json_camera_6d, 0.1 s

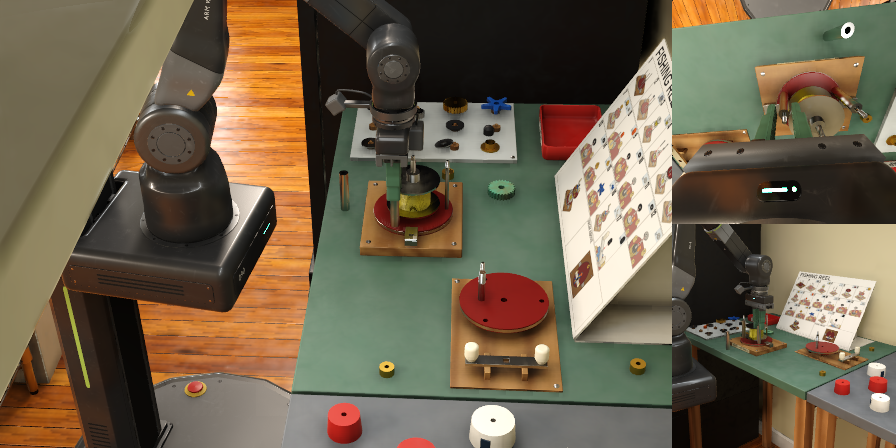R 90 -57 1708, 4 81 58, 10 -58 81, 21. Base. Camera 1041, -4 -81 -58
{"arm": {"position": [0.090, -0.057, 1.708], "rotation": [-0.994, -0.029, 0.104, 0.101, -0.581, 0.807], "gripper": 0.021}, "base": [0.000, 0.000, 0.000]}

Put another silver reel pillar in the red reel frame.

{"arm": {"position": [0.085, -0.059, 1.706], "rotation": [-0.996, -0.019, 0.090, 0.084, -0.581, 0.810], "gripper": 0.029}, "base": [0.000, 0.000, 0.000]}
